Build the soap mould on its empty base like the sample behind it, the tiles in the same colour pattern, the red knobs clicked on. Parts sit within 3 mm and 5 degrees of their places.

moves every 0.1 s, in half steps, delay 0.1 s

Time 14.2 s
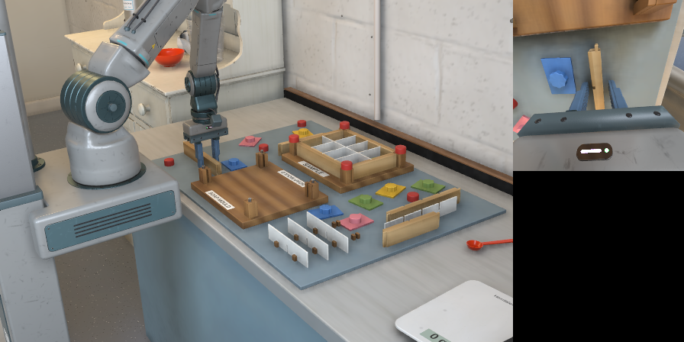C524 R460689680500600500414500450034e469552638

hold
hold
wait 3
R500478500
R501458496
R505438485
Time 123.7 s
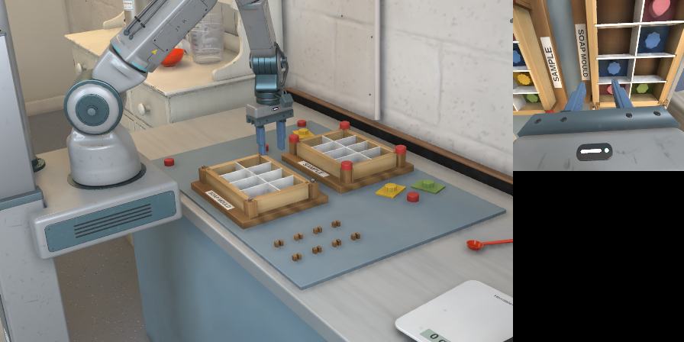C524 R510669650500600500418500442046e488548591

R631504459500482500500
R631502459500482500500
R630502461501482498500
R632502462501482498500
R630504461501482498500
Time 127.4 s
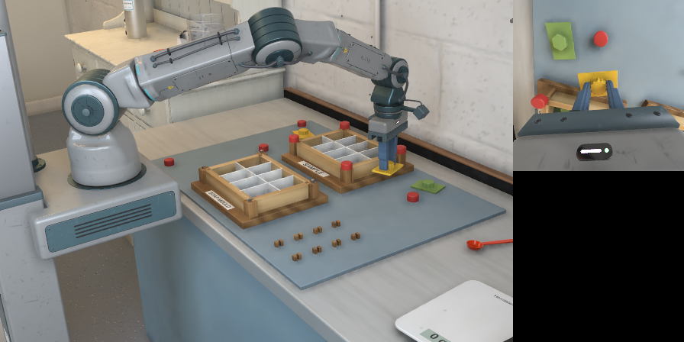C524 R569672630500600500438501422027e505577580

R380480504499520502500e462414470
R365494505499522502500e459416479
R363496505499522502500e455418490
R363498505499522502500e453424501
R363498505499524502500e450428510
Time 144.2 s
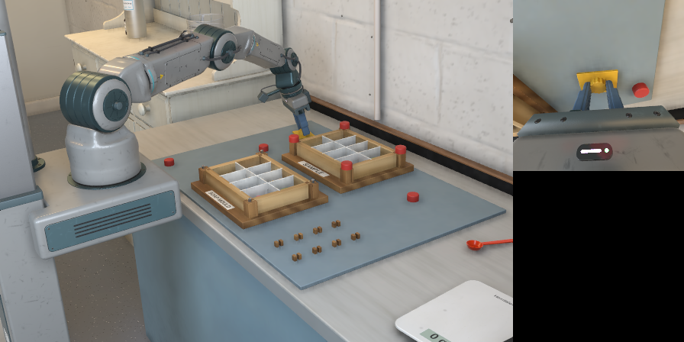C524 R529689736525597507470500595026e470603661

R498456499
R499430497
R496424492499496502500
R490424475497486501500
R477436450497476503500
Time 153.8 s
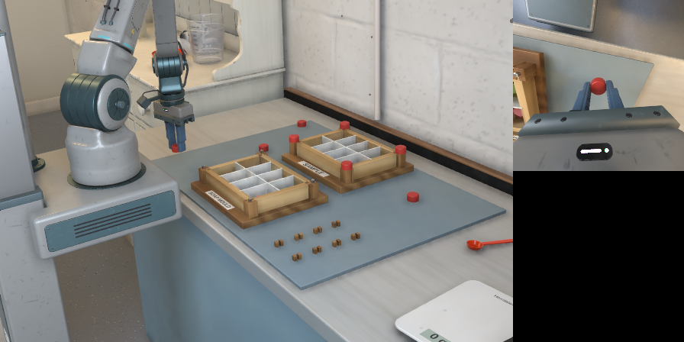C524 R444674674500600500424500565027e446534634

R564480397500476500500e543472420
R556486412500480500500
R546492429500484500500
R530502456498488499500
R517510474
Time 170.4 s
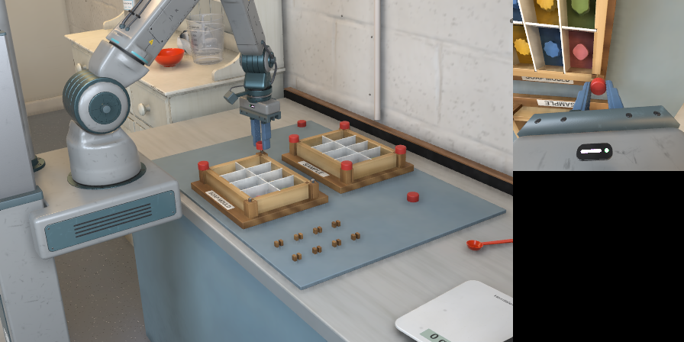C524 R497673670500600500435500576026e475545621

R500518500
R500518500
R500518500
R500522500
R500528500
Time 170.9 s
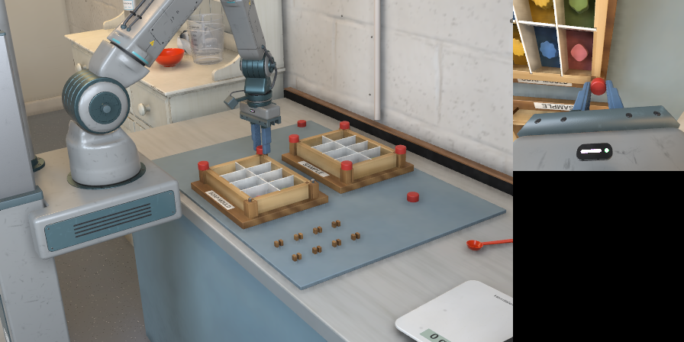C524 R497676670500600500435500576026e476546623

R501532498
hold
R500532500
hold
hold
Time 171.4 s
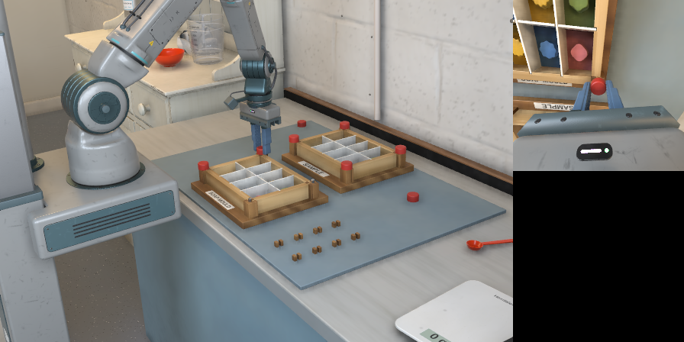C524 R497677670500600500435500576026e476547623

R500524500
R498516499
R500510500
R500504500
R500500500
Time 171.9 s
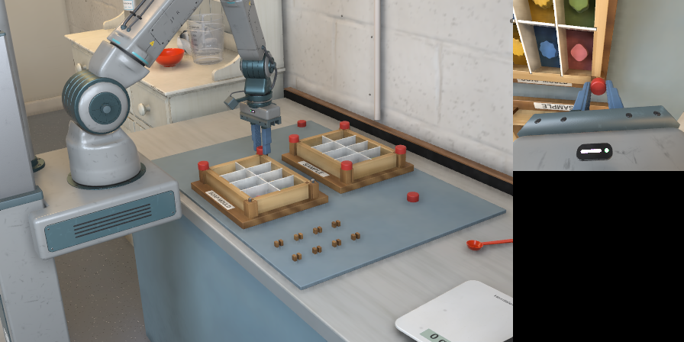C524 R497677670500600500435500576026e475546623

R500498500
hold
hold
R500498500500500500514
hold
hold
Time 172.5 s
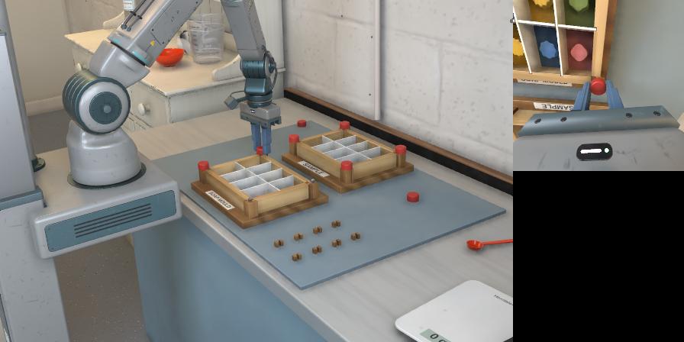C524 R497676670500600500435500576040e475546622

hold
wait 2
R500480500
R503462497500498500500
R525456483500490500500
R552466465500482500506
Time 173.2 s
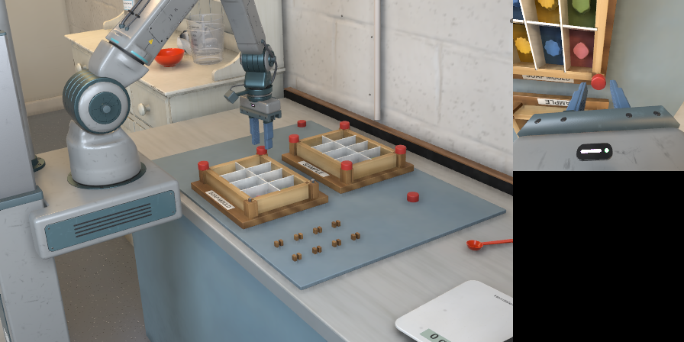C524 R499670669500600500433500574040e474543619

R585480451500472500500
R602494440500466500500
R610504433500462500500
R610506433500462500500
R610506433500462500500e552542436
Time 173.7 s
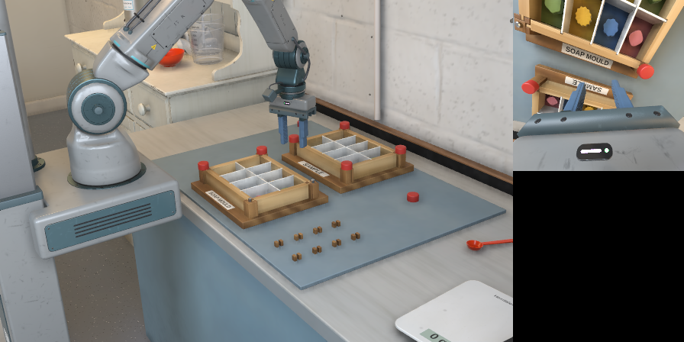C524 R523668654500600500415500552046e485548604

R610504435500462500500e550546437
R612504433500462500500e546548440
R612504433501462498500e544550448
R612506433499462497500e540556453
R610506433499462497500
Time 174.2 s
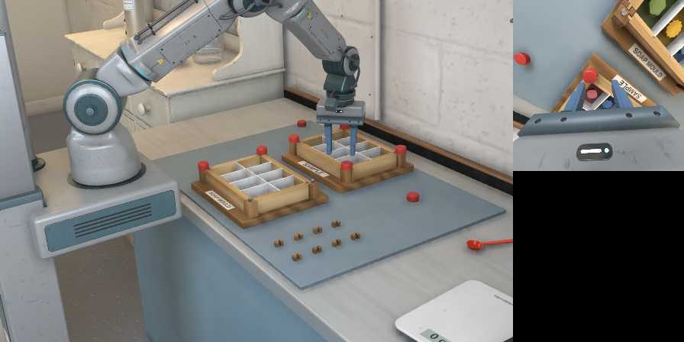C524 R551670637500600500402500522046e497560589

R610504435501462498500
R610504435500462500500
R609508437500464500500
R601516442501466498500
R577532457501474498500
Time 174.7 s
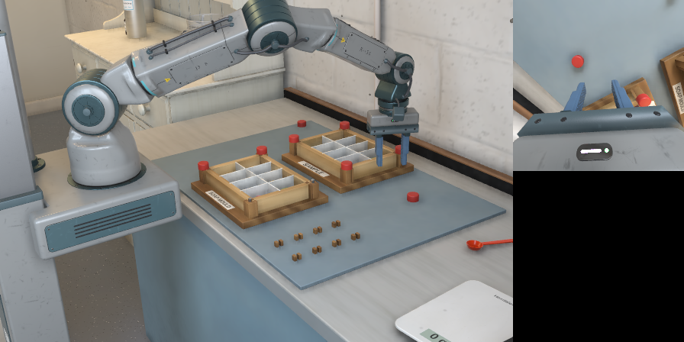C524 R578672621499600500401499490046e506580583

R550546471499482497500
R525548488
R510536497
R500518500
hold
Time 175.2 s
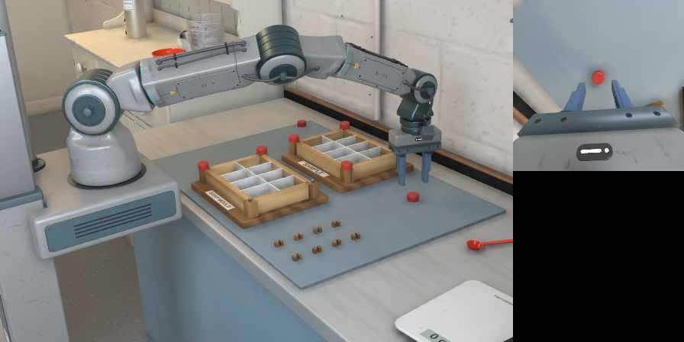C524 R585681617500600500402500482046e509591585

R500500500
hold
hold
R500516500
R500534500
R500546500
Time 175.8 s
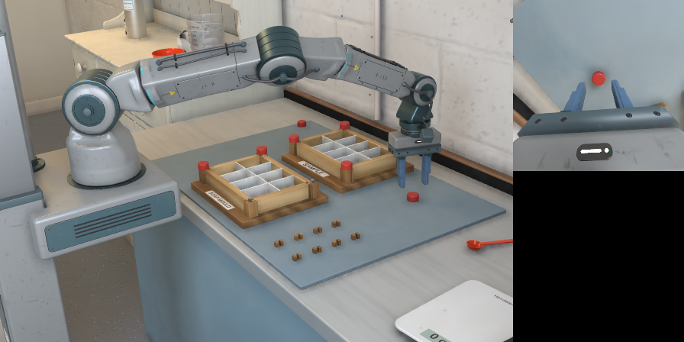C524 R585684617500600500402500482046e509593585

R501542498500498500500
R501528498
R500514500
hold
hold
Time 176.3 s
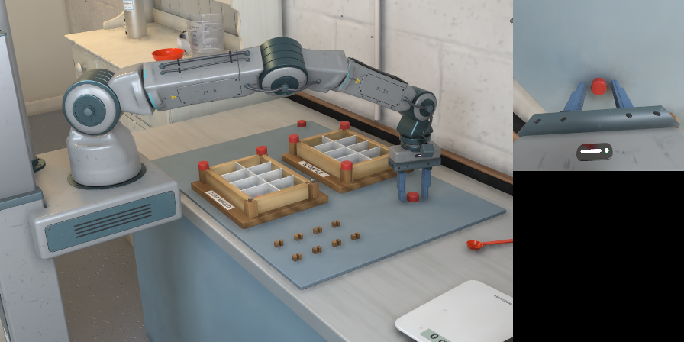C524 R585690616500600500402500481046e510597586

R500500500500500500470
hold
hold
hold
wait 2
R500480500
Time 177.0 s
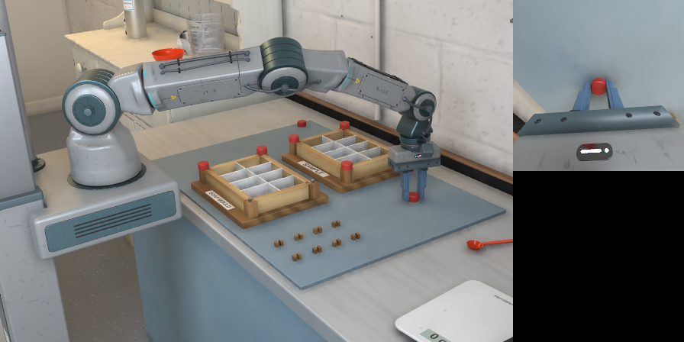C524 R585690616500600500402500481026e510597586

R498458499500502500500
R484436497500508500500
R463434491500518500500e485422463
R429450484500534500500e473398450
R396472476501548503500e460386452
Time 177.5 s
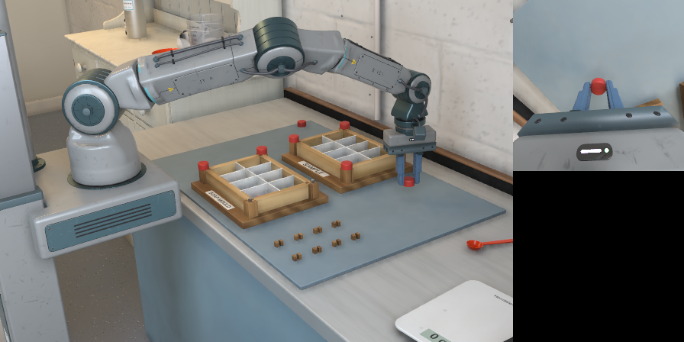C524 R578678615501600500400501494026e506581579

R372486472501558503500e451382466
R366488472501564503500e442386478
R364488471499566502500e440396490
R366488472499564502500
R366488472499564502500
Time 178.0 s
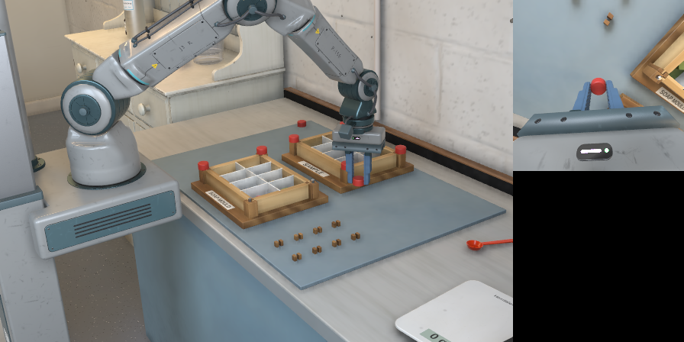C524 R545674608500600500411500545026e492553575

R366488472500564500500
R366488472500564500500
R366488472501564503500
R369488473501564503500
R374490473499562502500
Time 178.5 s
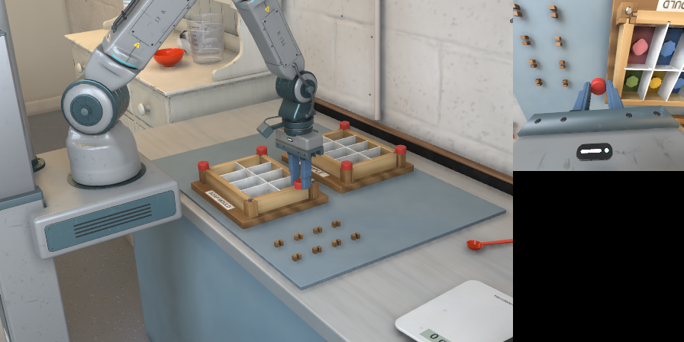C524 R512671601500600500449500586026e474535581

R387492477500554500500
R407498480500544500500
R437506486499530502500
R465514492499518502500
R484512497
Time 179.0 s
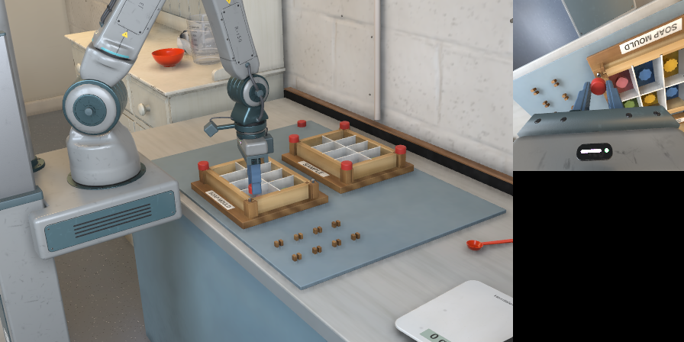C524 R491671597500600500481500598026e466528586

R494506498
hold
hold
hold
R497502501
R495506502
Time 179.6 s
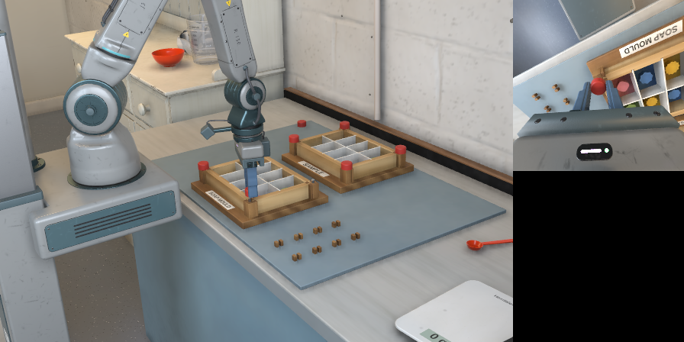C524 R491672597500600500481500598026e466529587

R496506501
R498506499
R500510500
R500516500
R500518500
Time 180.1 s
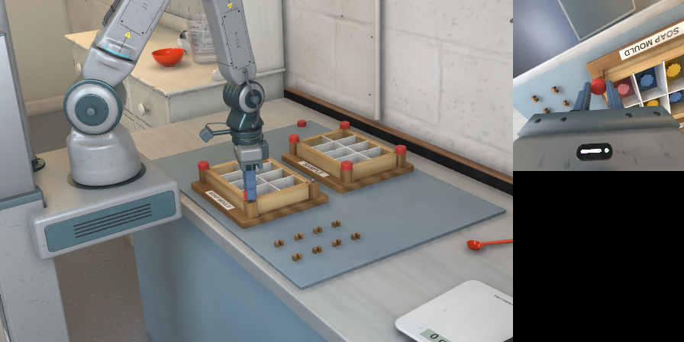C524 R490675597500600500481500598026e469530589

R500518500
R500520500
R502524501
R502528501
R502532501
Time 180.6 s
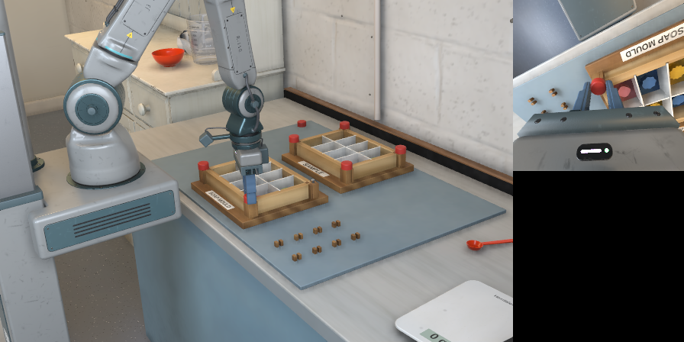C524 R490676597500600499481501598027e471532590

R502532501
hold
hold
hold
hold
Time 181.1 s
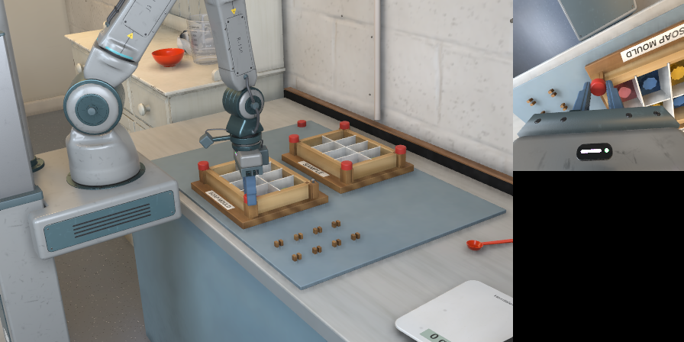C524 R490677597500600500481500598026e471532590

R502520501
R500514500
R500510500
R500504500
R500500500
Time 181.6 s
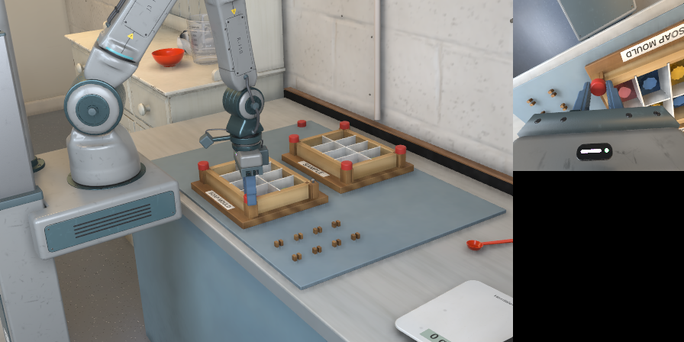C524 R490677597500600500481500598026e471532590

R500498500
hold
hold
R500498500499500502514
hold
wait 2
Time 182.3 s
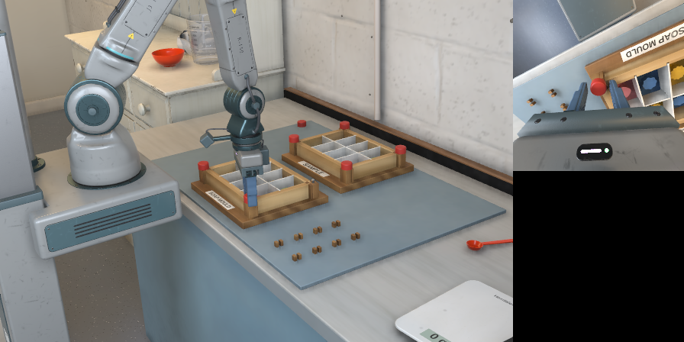C524 R490677597500600499481500598040e471532590

hold
hold
R498482499
R499462502
R500444511503498499500
R507440528503496499506
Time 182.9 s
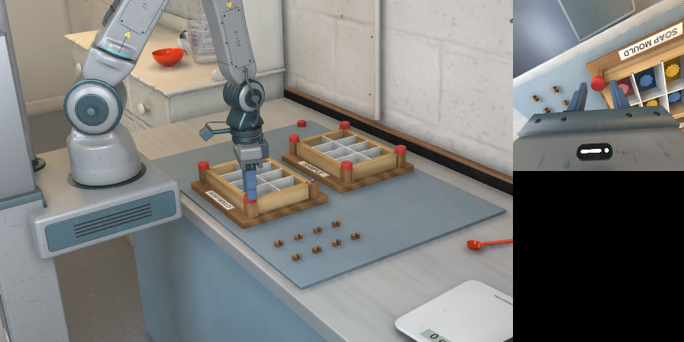C524 R490670598500600500481500598040e464527587

R515458565505490498500
R524484600508484494500
R529502623510482495500
R532506628511480493500
R530504627511480493500e529522544
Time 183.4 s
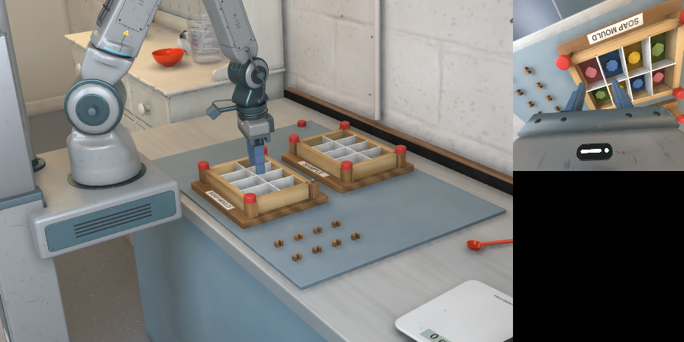C524 R496665622503600507469495595046e463527593

R530504627510480491500e528524546
R530504627510480491500e526526552
R530506627510480491500e523528557
R530504627510480491500e521532556
R532504628510480491500e521534556
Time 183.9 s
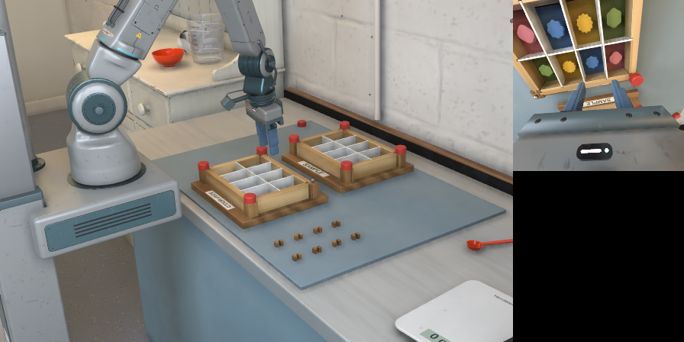C524 R503667654509598515452491587046e470534606

R532502628510480491500e520536558
R530504627510480491500
R530504625510482489500
R530504625510482489500
R532502628508480488500
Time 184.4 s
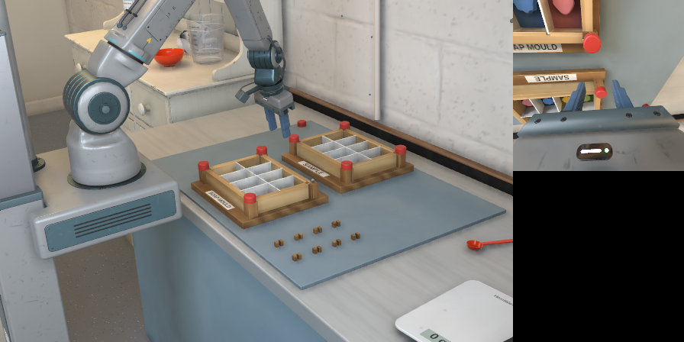C524 R511668686514596525437489577046e474544621

R532502628508480488500
R530504627508482488500
R530504625508482488500
R530504625507482486500
R532502626507482486500
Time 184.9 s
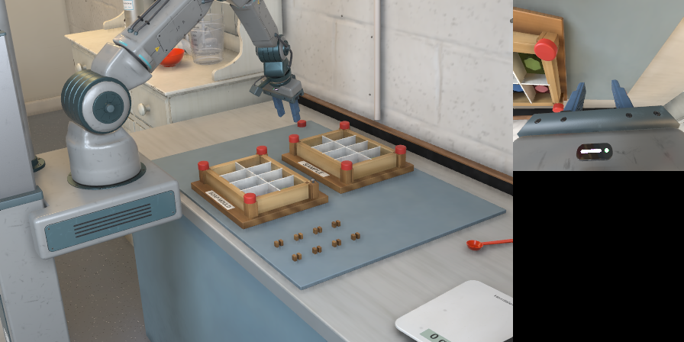C524 R519669718519593533424492565046e477560636

R532502628507482486500
R532504626507482486500
R529508623507482486500
R526512613507484487500
R523530586506488489500
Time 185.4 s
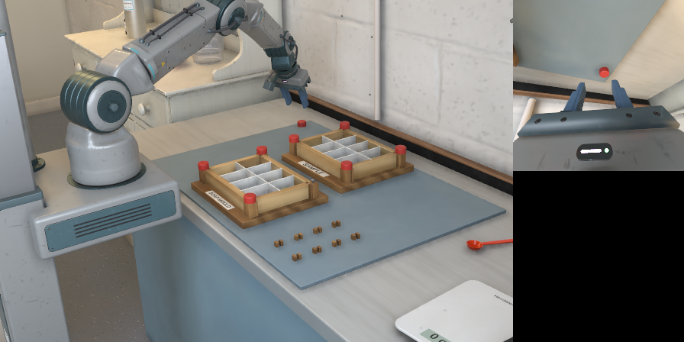C524 R527670749523588541415498552046e477584652

R517546555505492493500
R510548525
R503534510
R502518501
R500506500501500498500
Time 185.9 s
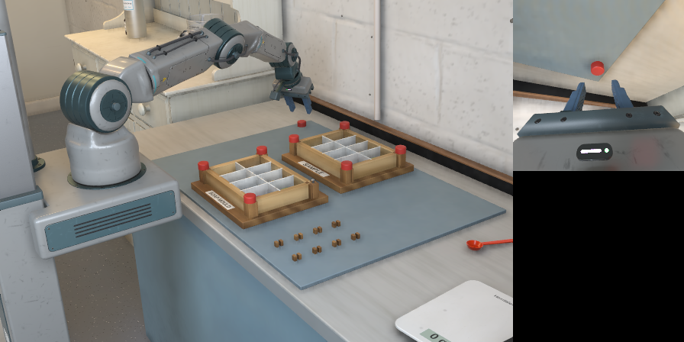C524 R529680756524587543413500549046e475600657

hold
hold
hold
R502516501
R502534501
R501548503
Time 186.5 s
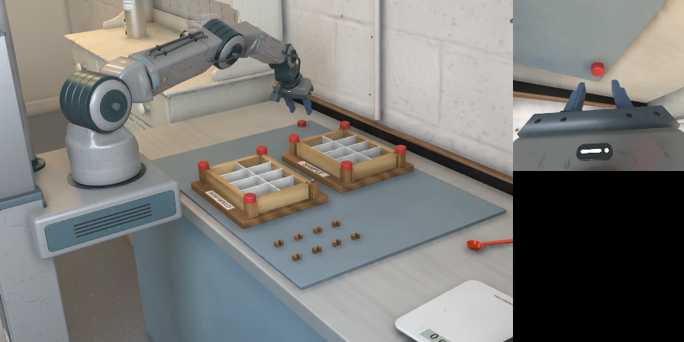C524 R529682756525587543413500549046e475603658

R501542504
R499530502
R500514500
hold
hold
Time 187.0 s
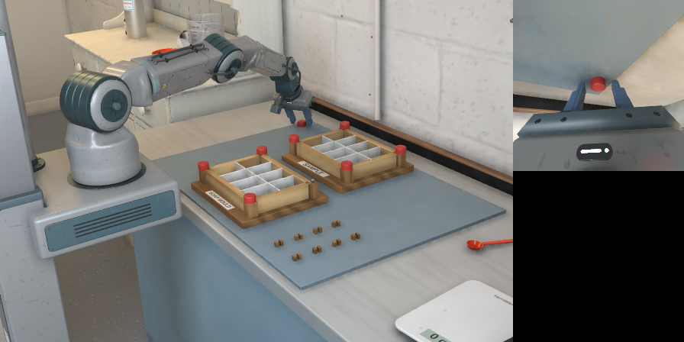C524 R529689757525587543413500549046e474609659

R500500500500500500470
hold
R500500500
hold
hold
hold
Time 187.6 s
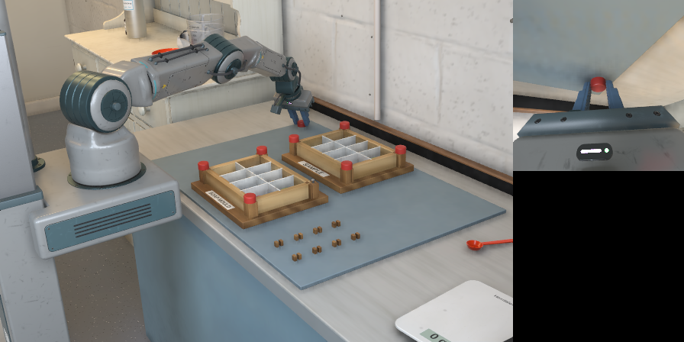C524 R529689757525587543413500549026e474609659

R500480500
R500458500
R501432498
R500426494
R500424475500504500500
R499436449497506501500e516394459
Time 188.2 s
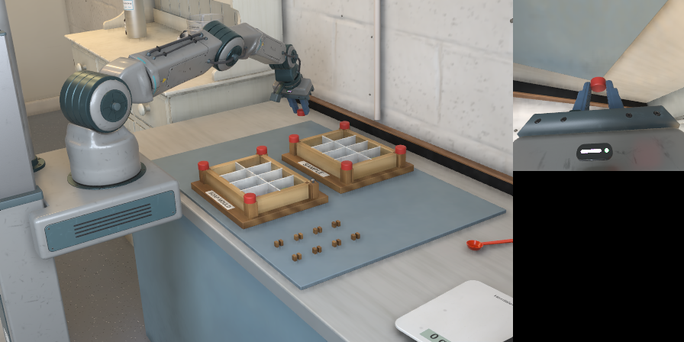C524 R529676756525587543413500549026e475595656

R499458411497512501500e519380445
R499484383497516503500
R498498366497520503500
R498500361497520503500
R497500363497520501500
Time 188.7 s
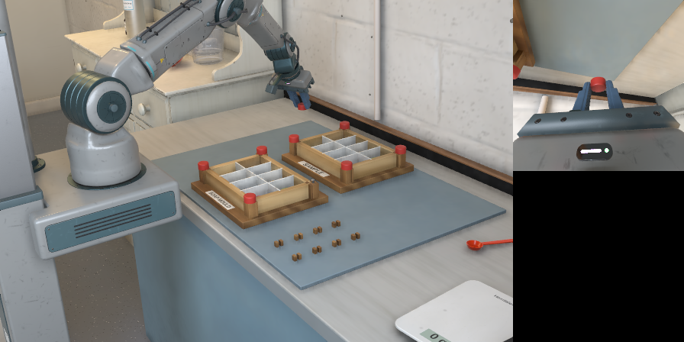C524 R529669731529587539420500560026e476566642

R497502363497520501500
R496502365497520501500
R499500364497520501500
R499500364499520502500
R499500364499520502500
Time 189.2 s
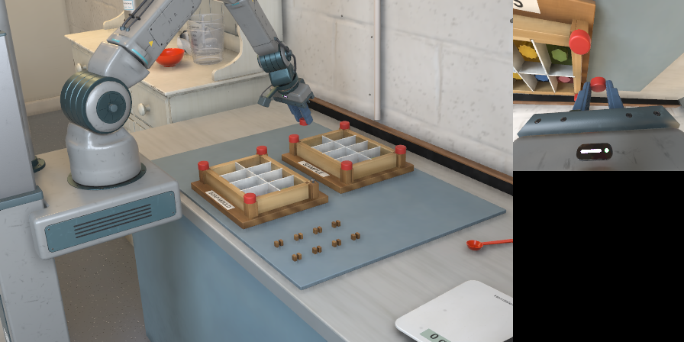C524 R528669697535588532432500573026e469548633

R498500366500520500500
R498500366498520499500
R498500366498520499500
R501500365500520500500
R501500365501520498500
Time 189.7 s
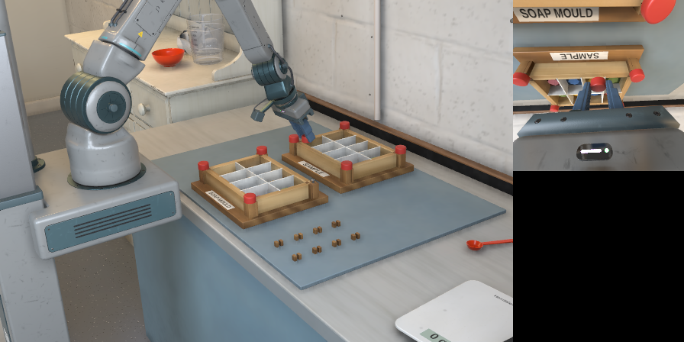C524 R527668663540588526445500584026e464539626

R498498366501520498500e496480475
R497498370501518498500
R499498377501518498500
R500504390501516498500
R499506411501514498500
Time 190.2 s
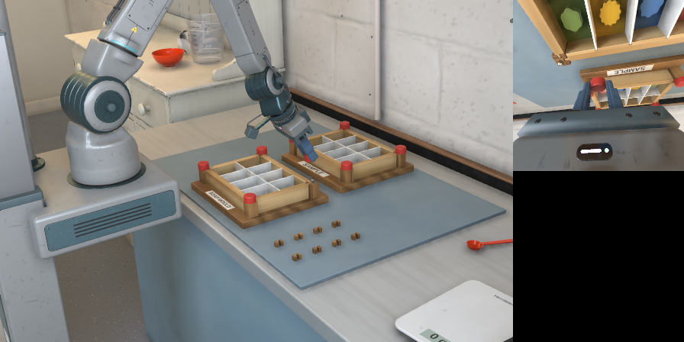C524 R527668630545587520460500591026e465535618

R499512442
R499516468500504500500
R500514487
hold
hold
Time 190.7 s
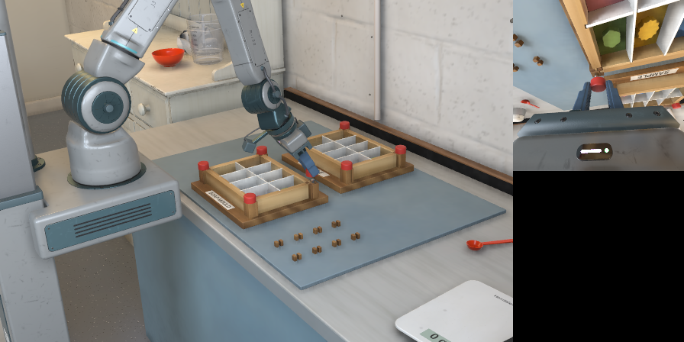C524 R527671619547587518464500593026e469537616

hold
hold
R503502499
R505506498
R505508498
R503508499
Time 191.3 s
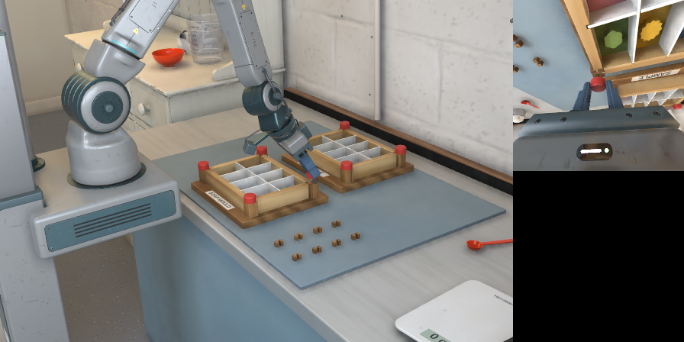C524 R527672619547587518464500593026e470538617

R498510499
R498514499
R500518500
R502518501
R504516501
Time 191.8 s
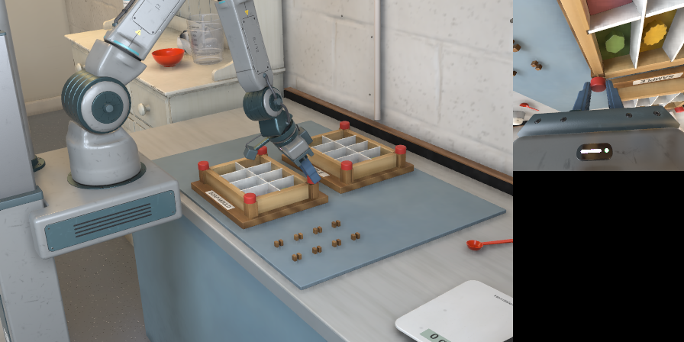C524 R527675619547587518464500593026e472541618

R504520501
R506526502
R506530502
R506530502
hold
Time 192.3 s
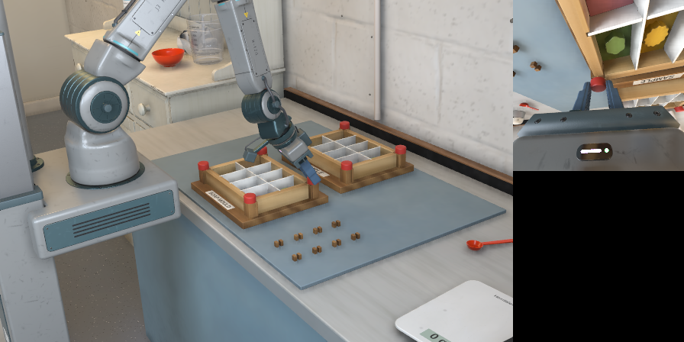C524 R527675619548586519464499593027e473542619

hold
R504520501
R502514501
R500508500
R500504500
R500500500
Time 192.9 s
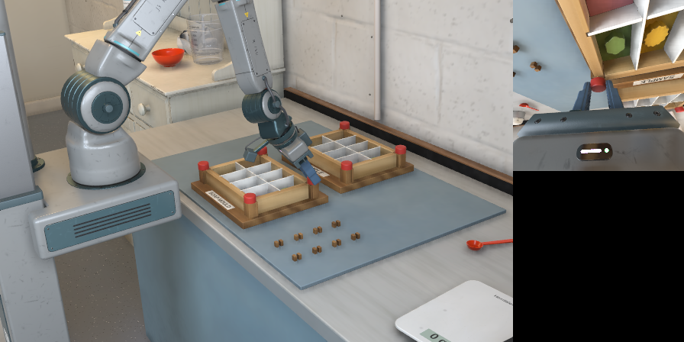C524 R527675619547586518464500593026e472541619

R500498500
hold
hold
R500498500500500500514
hold
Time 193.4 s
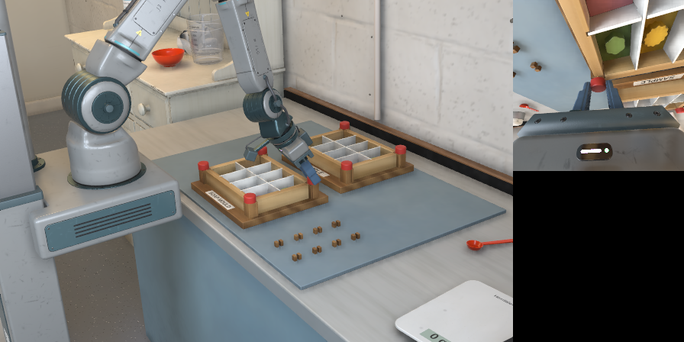C524 R527675619547586518465500594035e472541619

hold
hold
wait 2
R498484499
R498466499
R499446497499500504500
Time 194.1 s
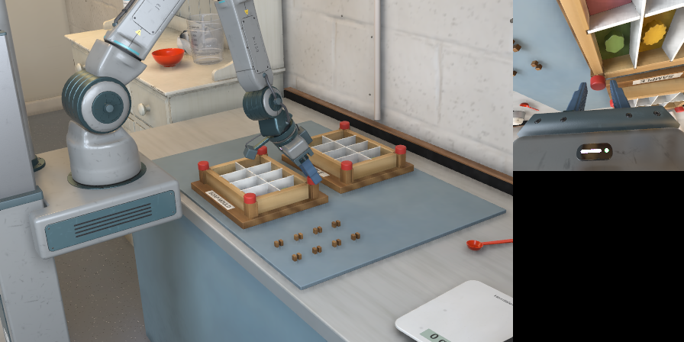C524 R527672619547587518464500593040e470538616

R498440499497500508500
R497446501498502512500
R496462501495502513500
R497474497495502515500
R499474497495502515500
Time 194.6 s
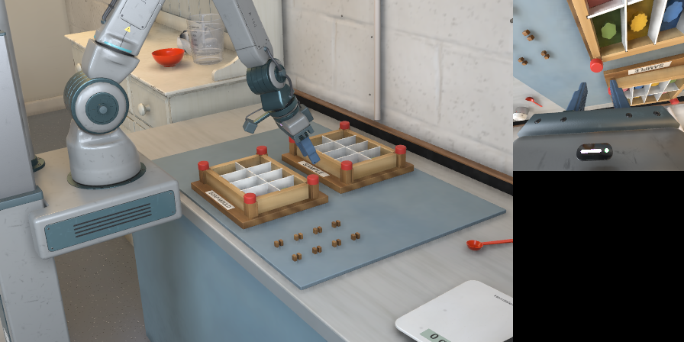C524 R526661619538591515466499594040e464528600

R499470496495502515500e506492398
R498462495494502517500e506498398
R492448497490504528500e503502406
R491432497487506536500e502504427
R489432500489506538500
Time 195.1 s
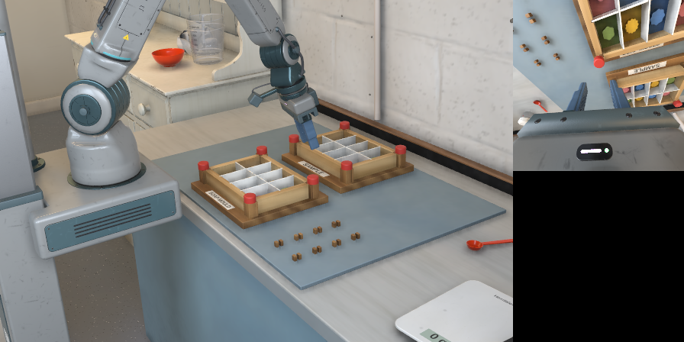C524 R525649617520598506470500595040e464528577

R489442500490504535500
R491458501491502526500
R494472500494502517500
hold
hold
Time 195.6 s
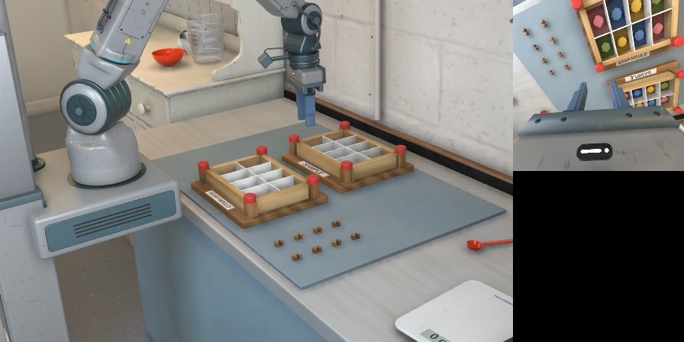C524 R524638617501600500472500596040e465528574

R500500500499500502500
hold
hold
hold
hold
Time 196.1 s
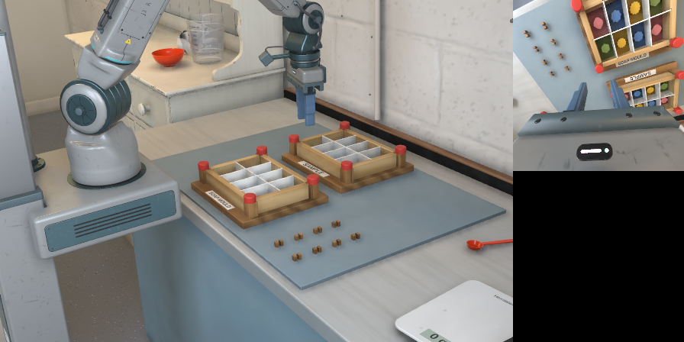C524 R524638617500600500472500596040e466529574

hold
hold
hold
hold
hold
